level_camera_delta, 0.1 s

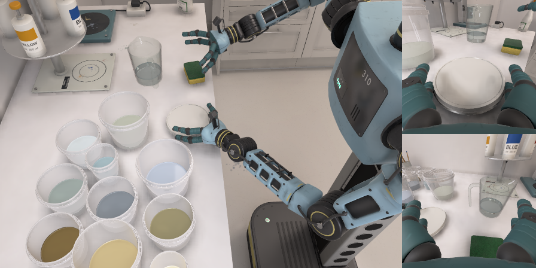R -30 723 936, -91 24 -35, -36 0 93, 112, tips 18 -85 119, 19 85 119, -19 85 119, -19 -85 119. L -23 840 727, -66 25 71, 73 -1 68, 112, tips 19 75 126, 19 -75 126, -19 -75 126, -19 75 126. Camera 874, 0 78 62, 100 0 0

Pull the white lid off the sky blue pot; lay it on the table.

R500500500t500499500i500500500m500500500r500500499 L500504500500500500500t500500500i500500500m500512505r500489505
